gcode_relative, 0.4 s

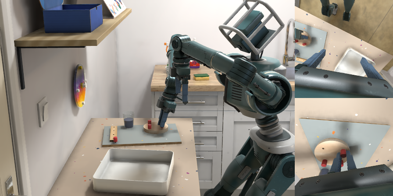R 439 -107 54, 29 6 -95, -20 98 0, 16. L 404 166 277, 0 0 -100, 0 100 0, 110. Base. Camera 778 1783 766, -14 -95 -29, -99 15 -2

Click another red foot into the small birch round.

T1 G91 G1 X0.3 Y-0.3 Z-6.1 A0.0 B0.0 C0.0 S0.0
